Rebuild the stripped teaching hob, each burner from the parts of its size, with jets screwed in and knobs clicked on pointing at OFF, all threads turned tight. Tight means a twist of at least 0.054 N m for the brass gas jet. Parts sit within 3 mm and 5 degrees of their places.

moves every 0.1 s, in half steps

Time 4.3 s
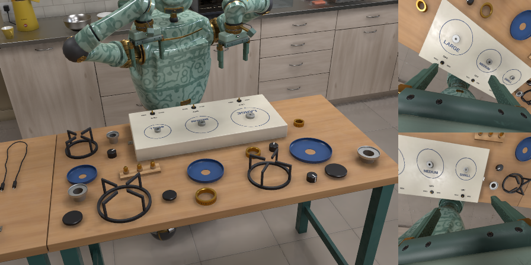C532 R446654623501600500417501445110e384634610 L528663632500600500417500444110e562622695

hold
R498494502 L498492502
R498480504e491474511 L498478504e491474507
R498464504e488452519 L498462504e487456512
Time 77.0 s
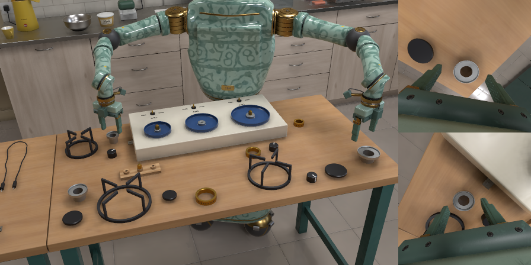C532 R402724613500600500590500456068e398651683 L645714571499600501578500563096e650647643

L545552471500468498500
L526554483498474498500
L511542493498482498500
hold
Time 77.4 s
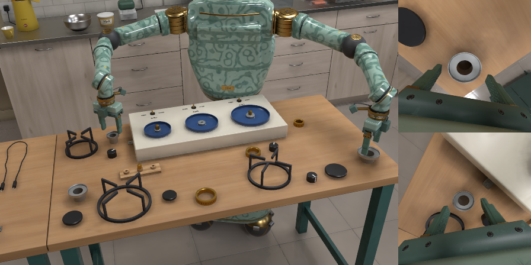C532 R402724613500600500590500456068e398651683 L650724568500600500566500575096e646652638

L500504500
hold
L500500500500500500500
hold
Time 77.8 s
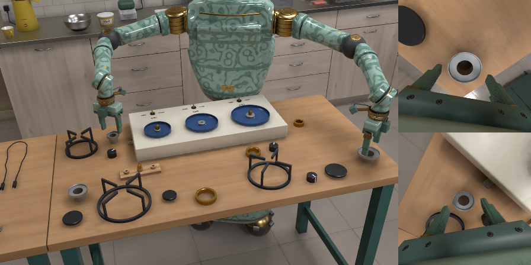C532 R402724613500600500590500456068e398651683 L650724567500600500566500575096e645652638

hold
R500516504 L496516502
R501532506 L494532505
R500536504 L496534502
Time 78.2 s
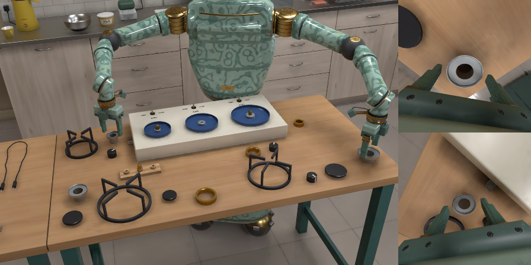C532 R402728614500600501590500456068e398653683 L649728568500600500566500575096e645653637

R500530502498500500500 L500528500
R500522502 L500522500
R500514502 L500516502
R500508500
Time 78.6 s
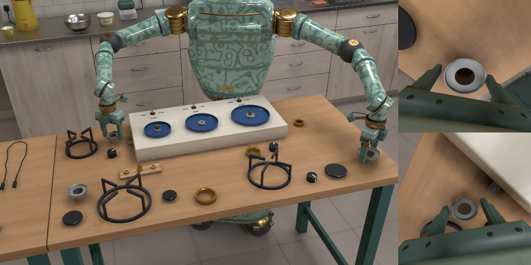C532 R402733614500600500590500456068e399655682 L649733568500600500566500575096e643656637

hold
hold
R500498502500500500472 L500500502500500500472
hold
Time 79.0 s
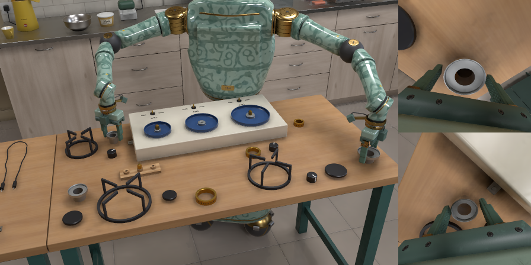C532 R402733614500600500590500456051e399655682 L649733568500600500566500575080e643656637

hold
L500498500
R500496500 L500494500
R500476500500496500500 L500474500
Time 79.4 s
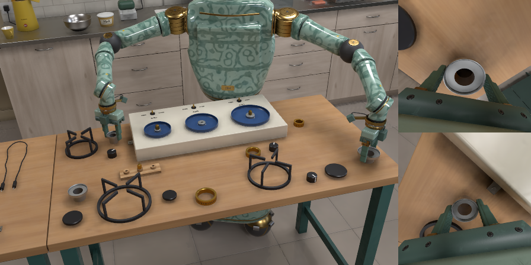C532 R402732614500600500590500457051e399655682 L649732568500600500566500575079e643656637

R502452502500488500500 L496448502
R510428503500478500500 L487422510
R520412502500470500500 L476406519e531454527
R536412500500466500500 L457410529e529456527
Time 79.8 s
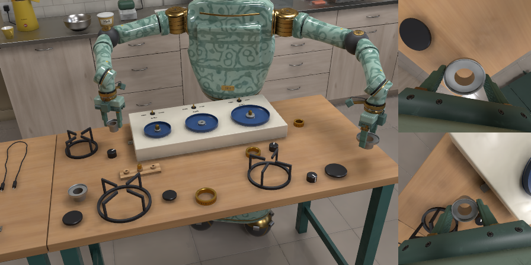C532 R405716613500600499596500474051e397649684 L645715570500600499566500575079e649649641

R554420500500464500500 L436424539
R572440500502466500500 L421446549502500500500
R587460500502466500500 L410464556
R595480499500464500500 L406482559
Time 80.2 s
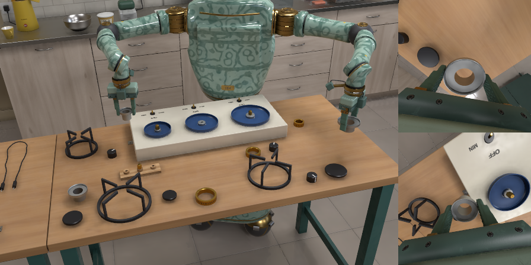C532 R422705613500600500600500500051e398644682 L628705581501600499566500575079e654644647

R599494499500464500500 L404492559
R600500499500466498500 L402498559
R595504499500468498500 L404498559
R578512499500472500500 L402500561
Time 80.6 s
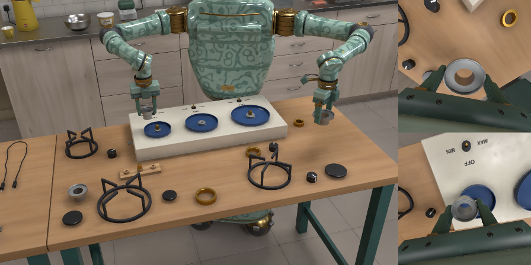C532 R442705613500600500597500525051e402644674 L608705593501600500566500575079e655643648

R554516500500478500500 L402500559e485492478
R530510501500488498500e510498485 L400500560
R508502501500496498500 L402498559
L402500561
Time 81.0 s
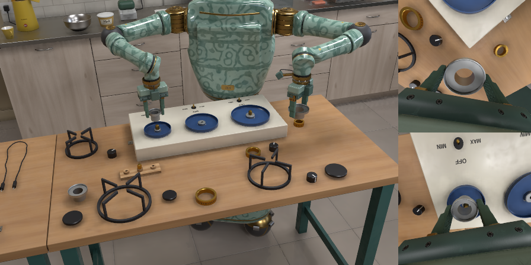C532 R448707612500600500595500533051e405644670 L587705606501600500566500575079e650641642

L404500561
R500500500 L404498559
L402500559
L404500559
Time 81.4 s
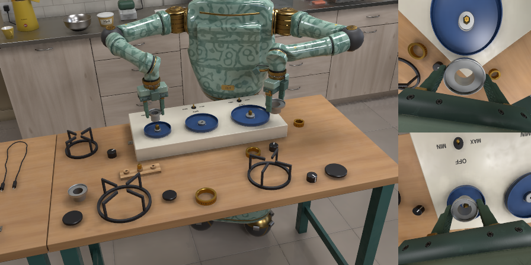C532 R448707612500600500595500533051e404644670 L566705618501600500566500575079e639641631

L404500561
L404502561
L408506557
L427510547
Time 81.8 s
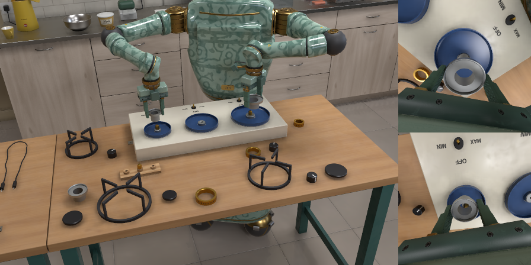C532 R448707612500600500595500532051e404644670 L546706630501600500566500575079e619639619

L448514534
L472510519
hold
hold
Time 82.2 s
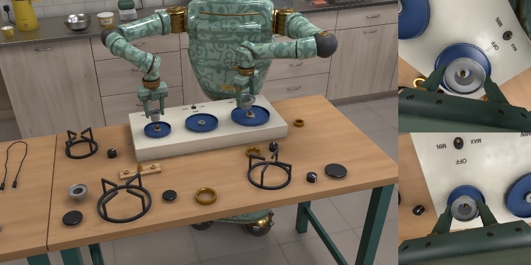C532 R448707612500600500595500532051e404644670 L541708634500600500566500575079e610640616

L500500500
R502498498 L502500498
R506502481 L517502488
R510506467 L530506477
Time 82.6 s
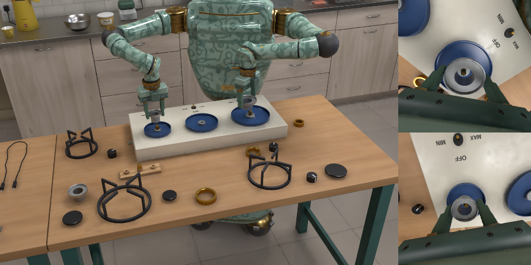C532 R448708610500600500595500532051e405644668 L543708632500600500566500575079e612641616

R511522473 L524522481
R505536487500500500500 L511536493
R500536498 L500536500
R498528502500500500500 L498528502
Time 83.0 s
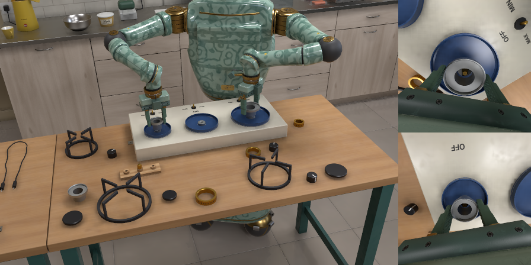C532 R449715607500600500595499532051e408648665 L545715630500600500566500575079e615646617

R500520502 L500520502500500500500
R502514500 L502514500
R500506500
R500500502500500500513 L500502502500500500513
